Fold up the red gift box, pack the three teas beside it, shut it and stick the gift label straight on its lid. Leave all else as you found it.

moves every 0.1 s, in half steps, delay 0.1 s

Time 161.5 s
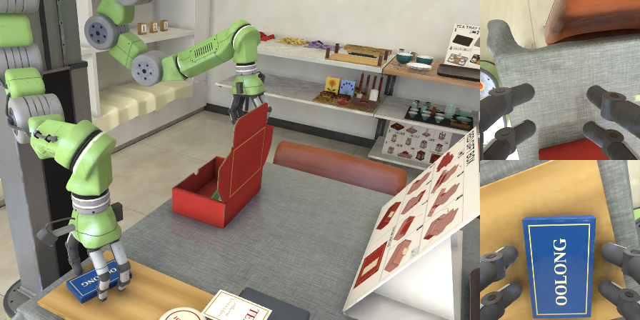C524 R438631399500600500428500570070t519457647i518543646m482543646r482457646e391579459 L510605541516598493581483444044t518530647i518470647m482470647r482530647e432573566

Rt500505500i500495500m500495500r500505500
Rt500505500i500495500m500495500r500505500
Rt500505500i500495500m500495500r500505500
Rt500505500i500495500m500495500r500505500
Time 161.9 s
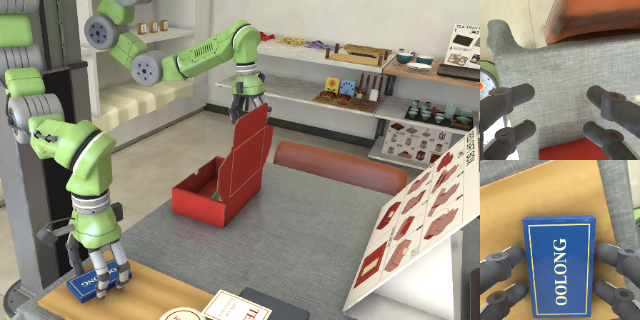C524 R438631399500600500428500570059t519463647i518537646m482538646r482462647e391579459 L510605541516598493581483444044t518530647i518470647m482470647r482530647e432573566

Rt500505500i500495500m500495500r500505500
Rt500501500i500499500m500499500r500501500
Rt500507498i500489498m500489498r500510498
Rt500514496i500479495m500479495r500520495
Rt500519495i500473493m500473493r500526493
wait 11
R498486501499500498500
